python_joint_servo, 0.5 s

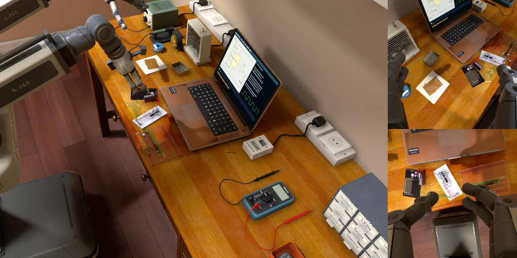R joints -13 104 10 -6 -81 109, 556 -77 205, 41 -1 -91, -10 -99 -4, 33, tips 0 -29 145, 12 22 147, -12 22 147. L joints 23 102 72 48 -81 22, 628 217 272, 55 -57 -61, -73 -69 0, 126, tips 0 75 145, 12 -74 147, -12 -74 147. Torso joints 572. Camera 330 -974 1004, 30 60 -74, 92 -38 6
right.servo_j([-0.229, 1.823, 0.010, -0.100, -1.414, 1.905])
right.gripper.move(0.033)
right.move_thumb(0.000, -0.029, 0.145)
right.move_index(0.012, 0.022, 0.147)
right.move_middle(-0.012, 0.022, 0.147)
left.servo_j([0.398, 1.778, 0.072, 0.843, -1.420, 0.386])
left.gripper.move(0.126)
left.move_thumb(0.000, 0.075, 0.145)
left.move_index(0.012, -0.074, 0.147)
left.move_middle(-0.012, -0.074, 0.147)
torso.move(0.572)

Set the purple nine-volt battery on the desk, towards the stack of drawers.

right.servo_j([-0.417, 1.664, 0.043, -0.194, -1.290, 2.087])
right.gripper.move(0.028)
right.move_thumb(0.000, -0.023, 0.145)
right.move_index(0.012, 0.022, 0.146)
right.move_middle(-0.012, 0.022, 0.146)
left.servo_j([0.398, 1.778, 0.072, 0.844, -1.420, 0.385])
